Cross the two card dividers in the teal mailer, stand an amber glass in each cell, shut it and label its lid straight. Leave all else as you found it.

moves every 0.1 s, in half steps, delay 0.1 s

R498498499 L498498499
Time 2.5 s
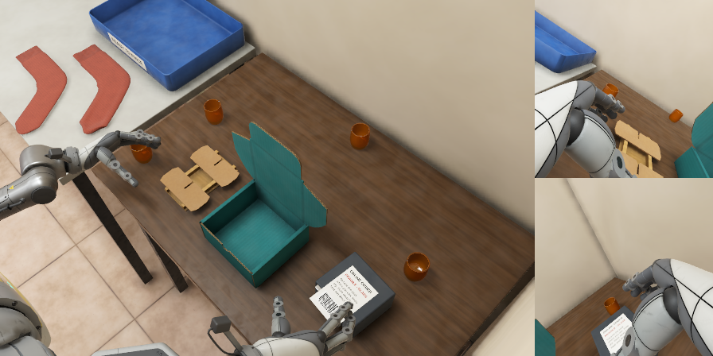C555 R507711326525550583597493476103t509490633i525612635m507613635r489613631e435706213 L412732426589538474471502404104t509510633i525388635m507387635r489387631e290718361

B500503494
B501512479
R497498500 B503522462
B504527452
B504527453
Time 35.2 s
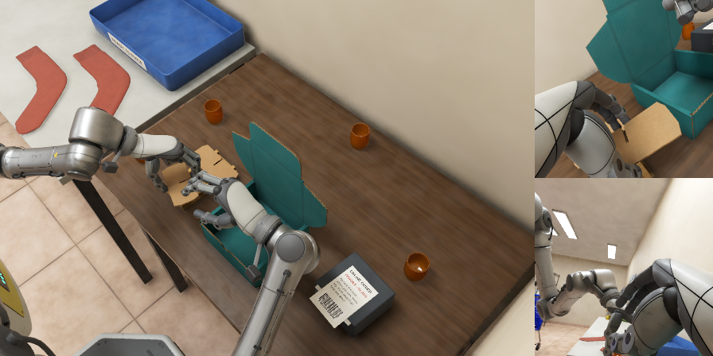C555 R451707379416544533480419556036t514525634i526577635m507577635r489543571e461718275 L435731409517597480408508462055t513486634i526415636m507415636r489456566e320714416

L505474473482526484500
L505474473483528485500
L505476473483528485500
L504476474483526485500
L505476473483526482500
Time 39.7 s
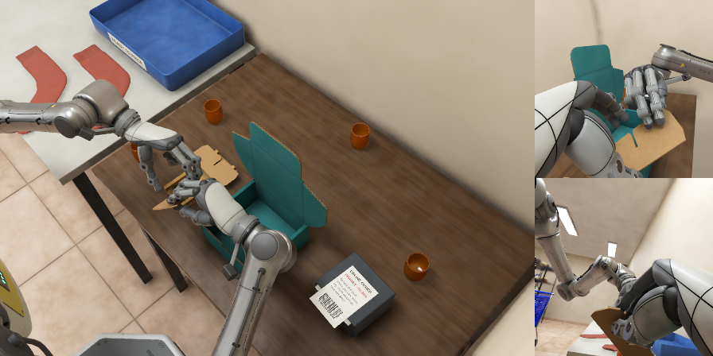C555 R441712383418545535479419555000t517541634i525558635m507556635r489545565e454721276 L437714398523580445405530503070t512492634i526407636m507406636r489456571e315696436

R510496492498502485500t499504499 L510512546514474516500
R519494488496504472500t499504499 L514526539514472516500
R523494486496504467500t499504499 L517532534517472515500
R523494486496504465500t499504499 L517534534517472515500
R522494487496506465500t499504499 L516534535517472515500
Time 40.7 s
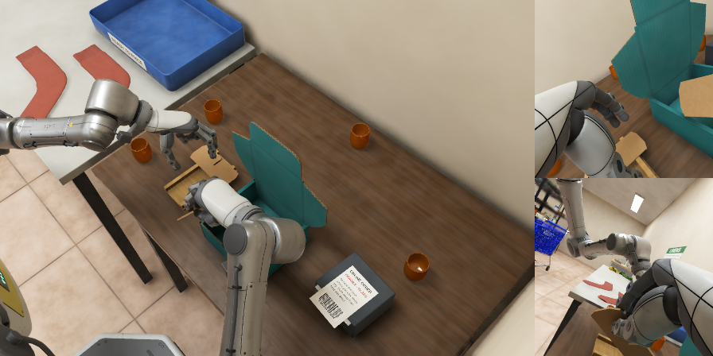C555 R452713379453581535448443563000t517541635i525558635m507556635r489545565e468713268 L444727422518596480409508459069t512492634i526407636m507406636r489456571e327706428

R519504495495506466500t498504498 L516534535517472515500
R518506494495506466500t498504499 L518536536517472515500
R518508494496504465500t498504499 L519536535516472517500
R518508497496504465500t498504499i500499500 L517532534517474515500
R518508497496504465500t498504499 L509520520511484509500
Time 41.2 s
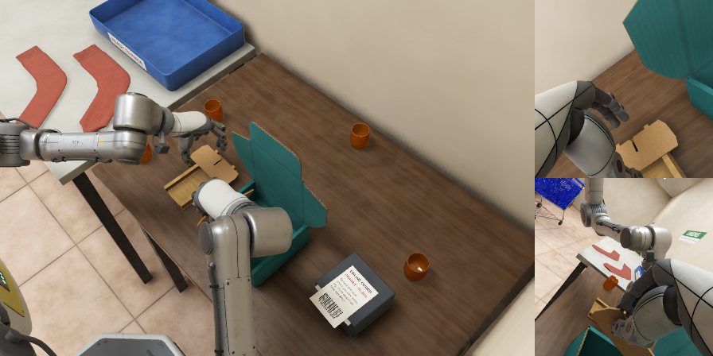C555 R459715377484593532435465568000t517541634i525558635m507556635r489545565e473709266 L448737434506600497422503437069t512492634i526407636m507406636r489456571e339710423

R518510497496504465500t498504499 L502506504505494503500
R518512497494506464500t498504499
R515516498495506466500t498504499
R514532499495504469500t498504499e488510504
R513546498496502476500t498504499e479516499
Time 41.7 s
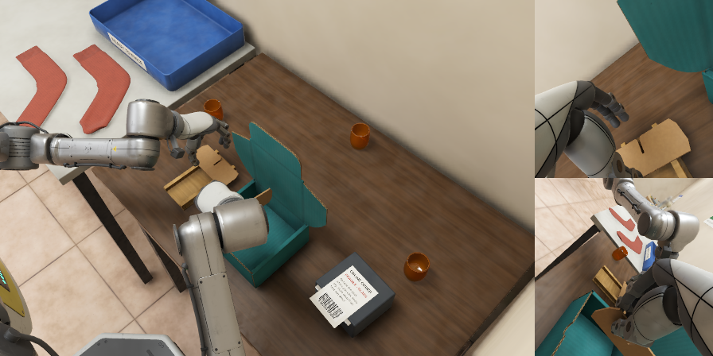C555 R466719377516595528431491572000t517541634i525558636m507556635r489545565e475707267 L449740436502600502427503432069t512492634i526407636m507406636r489456571e343711422

R505532499498502487500t498504498e485510498
R499510497t498504498
Rt498504499 L498498499
Rt498504499
R498502499500498500500t498504499 L498502499
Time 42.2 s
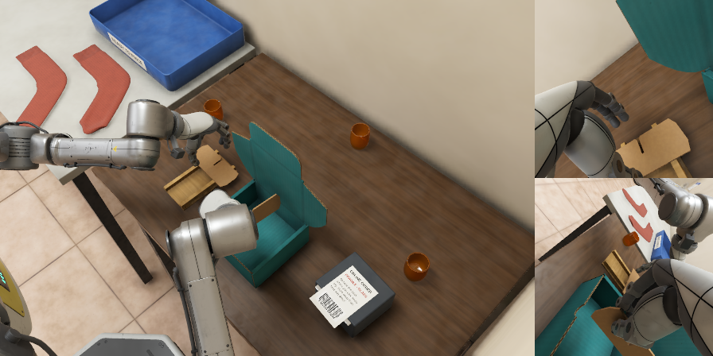C555 R468726376527593526432500573000t517541634i525558636m507556635r489545565e472709267 L449740436502600502427503432069t512492634i526407636m507406636r489456571e343711422

R500520500500486504500t498504499 L497522501500502500500
R502540501499476509500t498504499 L497544501500504500500
R504552500500482507500t498504499 L499548502
R503554502500492504500t498504499 L498540499500502500500
R502552501499496502500t498504499i500498499 L497530498
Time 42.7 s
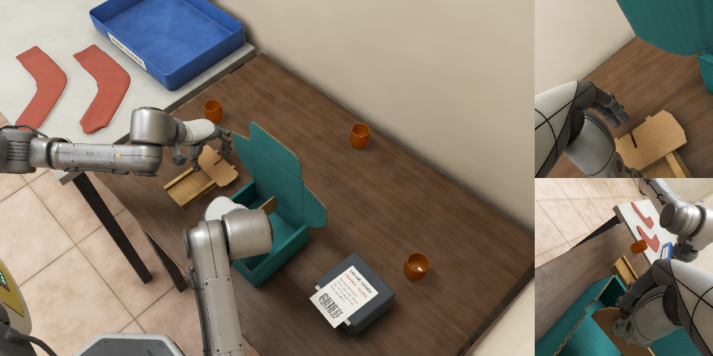C555 R469733377520594528424497564000t517541634i525558636m507556635r489545565e474708265 L450748437502600502425503433069t512492634i526407636m507406636r489456571e342712420

R501548503t498504499 L497520501e499500502
R501528503t498504498 L497510501
R500508500t498504498
Rt498504499
Rt498504499i500499500
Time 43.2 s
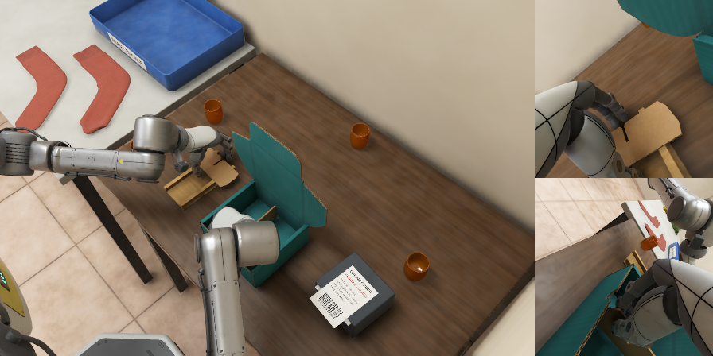C555 R469743378519594528422496563000t517541634i526558635m507556635r489545565e472709265 L449753437502600502425503434069t512492634i526407636m507406636r489456571e341713419

R498498499t498504499
Rt498504498
Rt498504499
R499498502t498504499
Rt498504499
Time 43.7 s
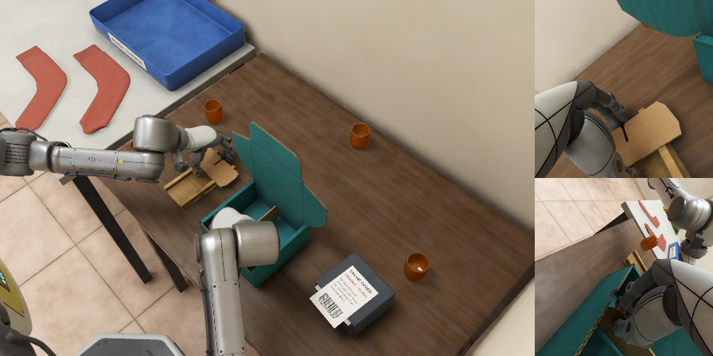C555 R469743377519594528422496563000t517541634i526558635m507556635r489545565e472709265 L449753437502600502425503434069t512492634i526407636m507406636r489456571e341713419

Rt498504499
Rt498504499
Rt498504499
R498500499501502498500t498504499
R496506500499506497500t498504499
R496510500498506496500t498504498 L499496497
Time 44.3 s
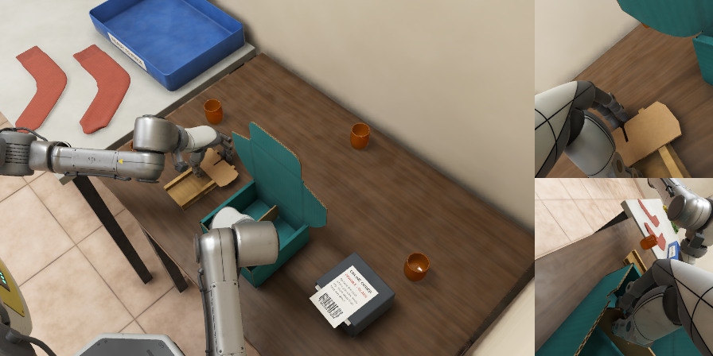C555 R469744378520594528423497564000t517541635i526558635m507556635r489545565e472709265 L449753437502600502425503434069t512492634i526407636m507406636r489456571e341713419

R497508498t498504498
R499506497t498504499
Rt498504499
Rt498504499
Rt498504499
Rt498504499
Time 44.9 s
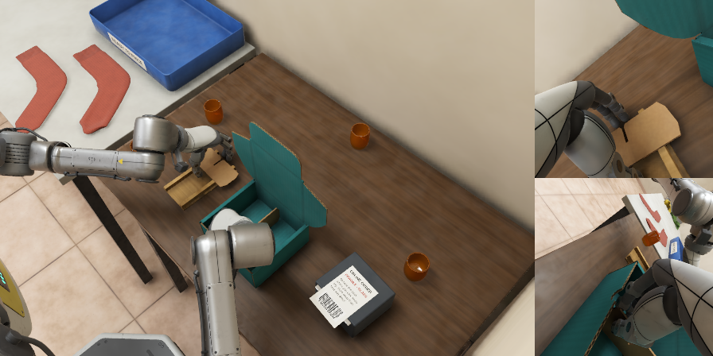C555 R469745378521594527424499565000t517541635i526558635m507556635r489545565e470711265 L449752436502600502425503434069t512492634i526407636m507406636r489456571e341713419

Rt499502500m500499500
Rt500500499i500499500m500499500
Rt500499500i500501500m500501500
hold
Rt500499500i500502500m500502500
Rt500499500i500502500m500502500
hold
Ri500502500m500503500r500499503
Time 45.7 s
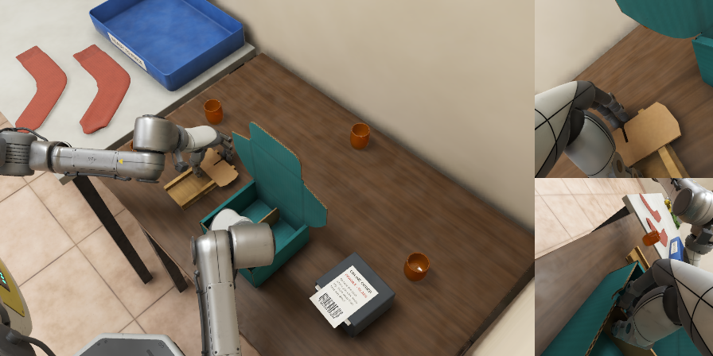C555 R469746378521594527424499565003t517539634i526560636m507558635r489545565e470711265 L449752436502600502425503434069t512492634i526407636m507406636r489456571e341713419

Rt500501500i500501500m500503500r500499504
Rr500499505
hold
hold
Rt499497500i500503500m500503500r500500501 Lt500498500i500503500m500504500
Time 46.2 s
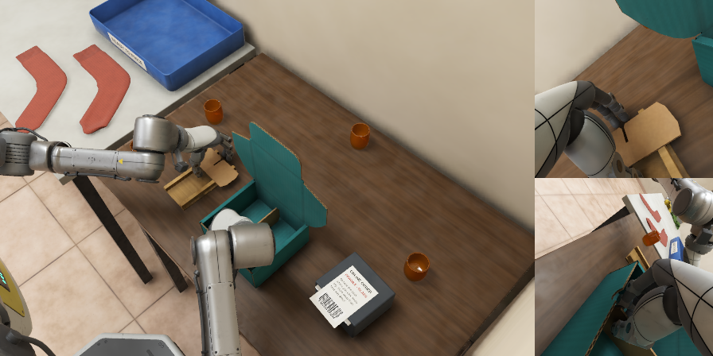C555 R469746378521594527424499565006t517540634i526562635m507562635r489544571e470711265 L449752436502600502425503434069t512492634i526407636m507406636r489456571e341713419

Lt501495500i500506500m500505500
Lt501492500i500504500m500505500
Lt501497500i500504500m500506500
Lt501497500i500505500
Lt500500499i500501500m500501500
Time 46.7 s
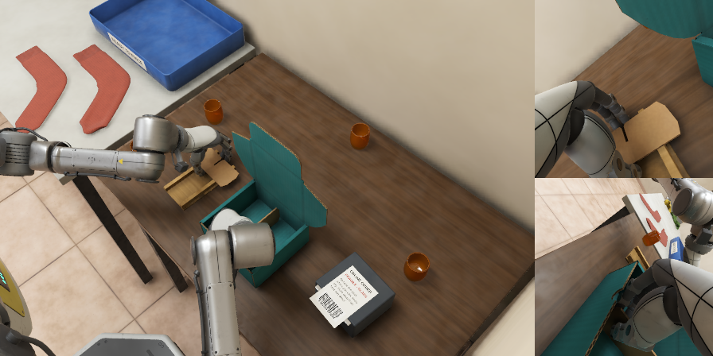C555 R469746378521594527424499565011t516537635i526564635m507564635r489544571e470711265 L449752436502600502425503434057t513486634i526412636m507413636r489456571e341713419

Lt500496499m500501499r500500498
Lr500500497
Lt500495500i500502499m500503499r500500497
Lr500500497
Lt500496500i500502500r500499497
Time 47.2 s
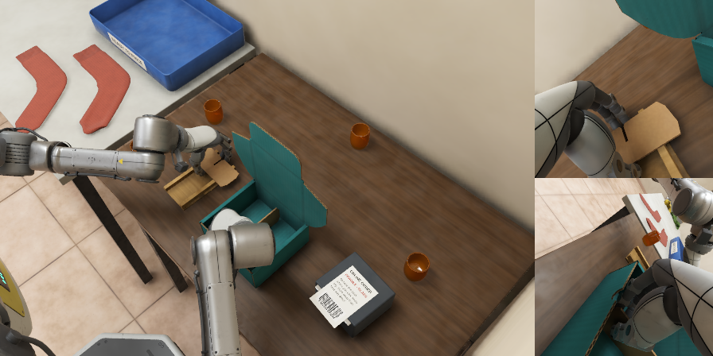C555 R469746378521594527424499565012t516537635i526564635m507564635r489544571e470711265 L449752436502600502425503434055t513485634i526413635m507414635r489456568e341713419

Lt500496500
hold
Rt500497500i500503500m500503500
R498496499t499494500i500506500m500506500 L498494499
Rt499491500i500509500m500509500 L498490499
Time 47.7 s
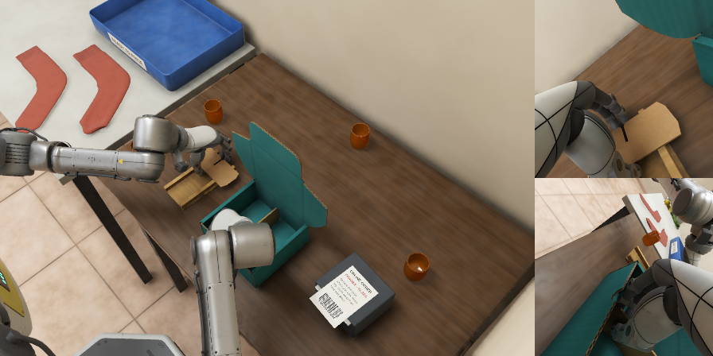C555 R469746378521594527424499565013t516536635i526565635m507565635r489544571e470711265 L449752436502600502425503434055t513485634i526414635m507414635r489455566e341713419

Rt499491500i500509500m500509500 L498486499
R498492499 L500482500
R498486499 L500476500
R498474499e505498508 L497472501
R498460499 L498466499
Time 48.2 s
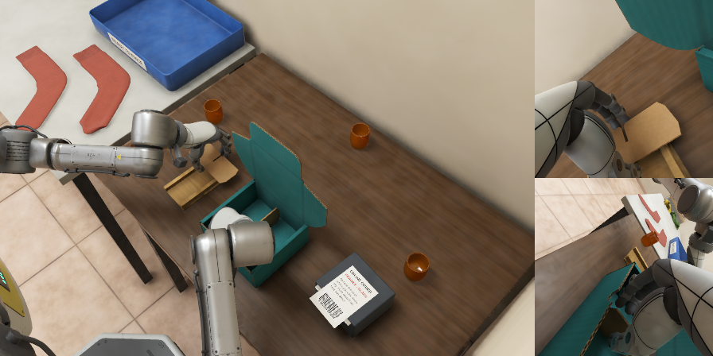C555 R469744378521594527424499566035t514525634i526576635m507576635r489544571e471710265 L449748437502600502425503434055t513485634i526414635m507414635r489455566e341712420

R498446499 L498472499
R498436499 L498484499
R498448499
R497474501
hold
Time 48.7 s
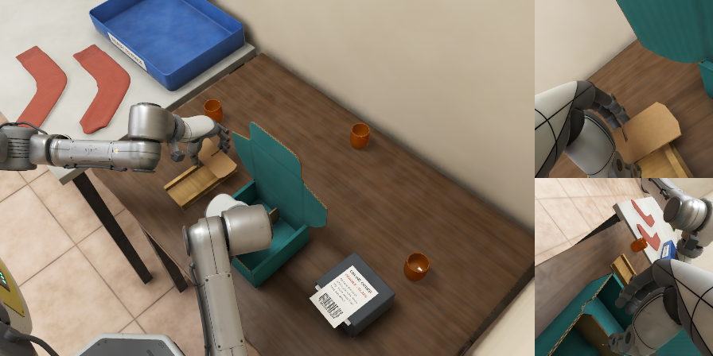C555 R469730378522594527424499566035t514525634i526576635m507576635r489544571e475707267 L449743437502600502425503434055t513485634i526414635m507414635r489455566e342711422

R498500499
hold
hold
R486474501508510498500 L476462504488500497500
R470450503515518495500e463528499 L453424509474500496500
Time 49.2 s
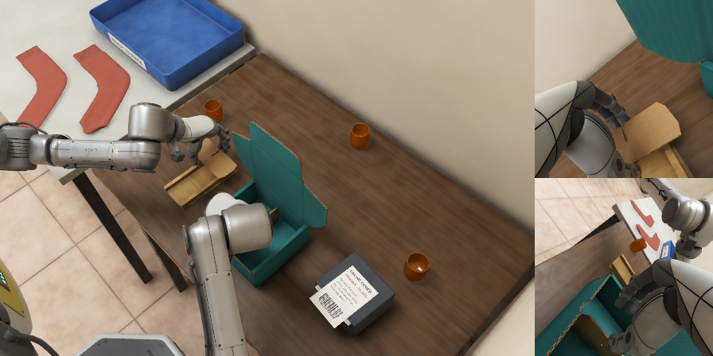C555 R469730378521594527424499565035t514525634i526576635m507576635r489544571e476707267 L449743437502600502425503434055t513485634i526414635m507414635r489455566e342711422

R456450506520524491500e444540503 L437414511468502495500
R455462508521526489500e432544503 L430422511464502494500
R456468506522526490500 L438430506461502495500
R458468507522528490500 L448436497463502496500
R458468507522528490500 L465448481463502496500
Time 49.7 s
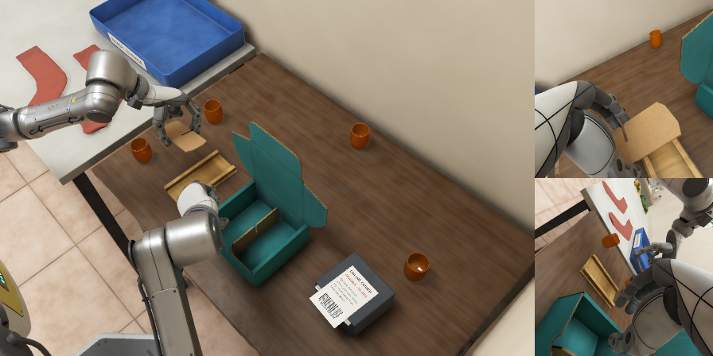C555 R459718380536585538442489581035t514525634i526576635m507576635r489544571e460717267 L433722438508595470424486437055t513485634i526414636m507414635r489455566e329705429

R456470506522528490500 L479458466461500495500
R456470506522528490500 L495470450461500495500
R456468506522528490500 L510482438461502495500
R459468506522528490500e408518512 L523492427462502493500
R461470507522528490500e428510507 L534496418462500493500
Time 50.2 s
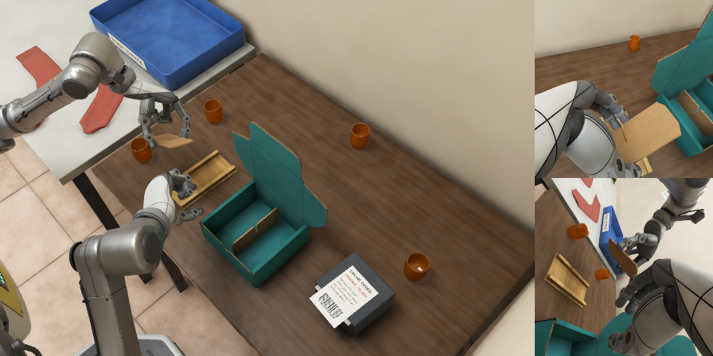C555 R448709383553573542464475590035t514525634i526576635m507576635r489544571e432727271 L431713424512578438422468446055t513485634i526414636m507414635r489455566e327705428

R461470507522526490500e436506508 L537500412463500496500
R458470507522526490500e441504508 L539502409464502494500
R455470508522526490500e446502512 L539504409464502494500
R460472508520526491500e457500513 L538504415465500495500
R476484504513516494500e479498511 L522502448479500496500
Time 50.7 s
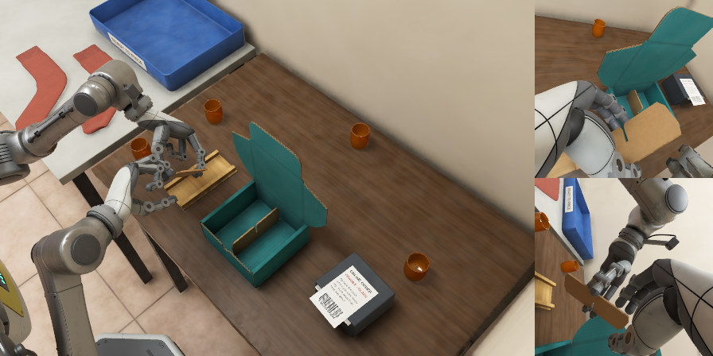C555 R438701385568561540482460590035t514525634i526576635m507576635r489544571e413729273 L441713402514554417420457459055t513485634i526414636m507414635r489455566e335715417

R490494501 Le501504494
hold
R501500498
L499498497
hold
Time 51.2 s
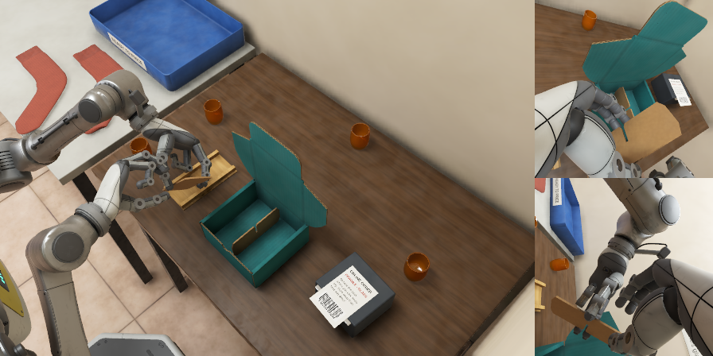C555 R435699386572557539488456589035t514525634i526576635m507576635r489544571e410729275 L444713396515546412419454463055t513485634i526414636m507414635r489455566e337717413

R500498496 L500498496
R501498494 L500498496
hold
hold
hold
R516512508502502501500t501505500i500496500m500497500e532500501
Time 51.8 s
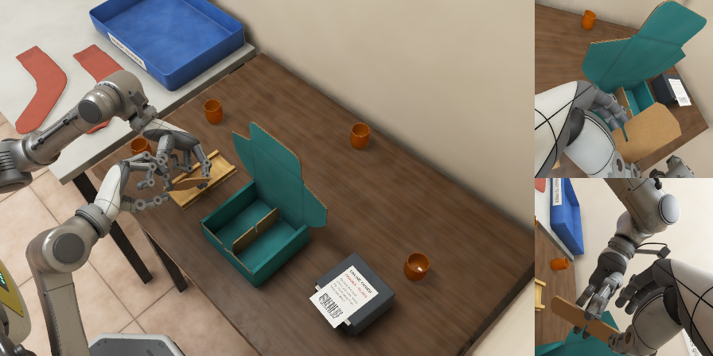C555 R436699385572557539488456589035t514525634i526576635m507576635r489544571e410729274 L444713395515546412419454463055t513485634i526414636m507414635r489455566e337717413

R532524517503504502500t501507500i500495500m500495500e559500503
R535526519i500495500m500495500e556498504
R531522514t501505500i500495500m500495500e553498502
R521514508t501504500i500495500m500495500e548498501
R511508505t501504500i500495500m500495500e538496502
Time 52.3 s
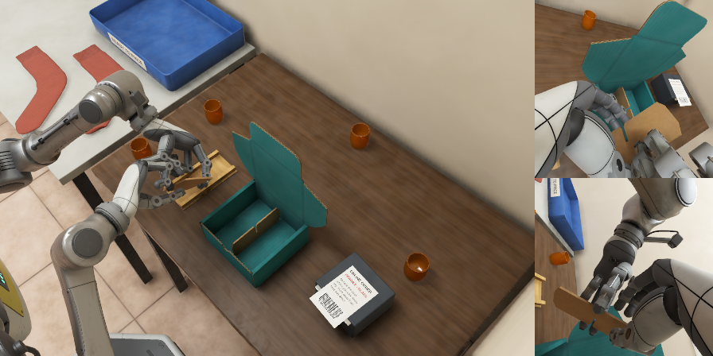C555 R443704389573557538490454588022t515532634i526570636m507571635r489544571e422729275 L444713395515546412419454463055t513485634i526414636m507414635r489455566e337717413

R506504501t501505500i500494500m500495500e522498502
R503502499t501505500i500494500m500495500
R501500498t501505500i500494500m500495500
Rt501504500i500494500m500495500
Rt501504500i500494500m500495500
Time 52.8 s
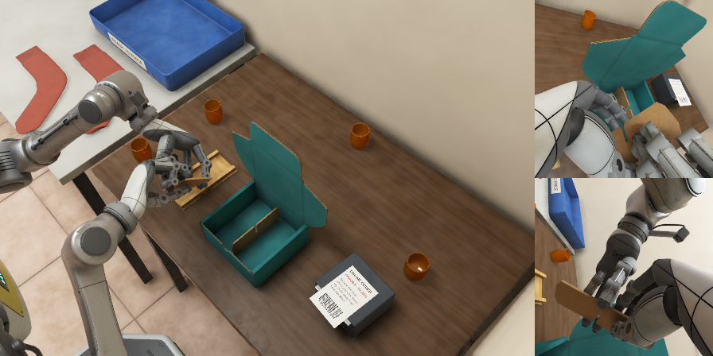C555 R445706390573557538490454588006t517540634i526561636m507562635r489544571e427728275 L444713395515546412419454463055t513485634i526414636m507414635r489455566e337717413

Rt501504500m500495500
Rt500502499i499497499m500499499
Rt501507497i498496498m500499498r500500499
Rt501511495i498494497m500497497r500500497
Rt501512496m500496498
